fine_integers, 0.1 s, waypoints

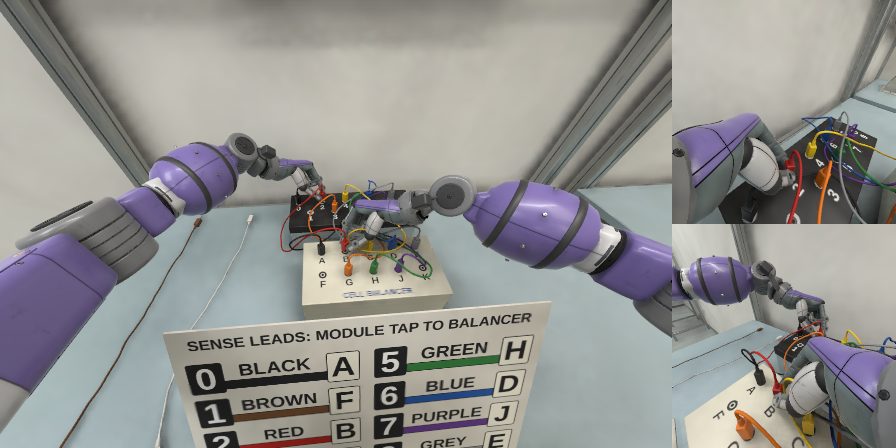R 463 -25 128, -36 53 -77, 82 57 1, 0, tips 16 36 124, 17 58 125, 7 45 63, -11 43 56. L 639 43 120, -27 -59 -76, -90 43 -1, 0, tips 16 -36 124, 17 -57 126, 6 -45 63, -10 -43 56. Base. Head 0 46. Camera 146 0 511, 70 0 -72, 0 -100 0
46281,-2539,12768,-11591,-22090,-4300,11,1630,3639,12377,1671,5777,12493,682,4523,6330,-1073,4340,5599,63930,4346,12000,13376,-21189,4960,50,1587,-3566,12372,1685,-5700,12557,636,-4531,6322,-991,-4338,5580,0,0,0,7,7993

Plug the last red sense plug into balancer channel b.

46210,-2749,12074,-11631,-22082,-4219,0,1775,6317,11184,2076,3243,11322,673,4519,6314,-1077,4347,5601,63857,4539,11197,13392,-21195,4898,0,1762,-6189,11242,2099,-2989,11218,633,-4531,6335,-986,-4236,5570,-41,25,1,13,7990
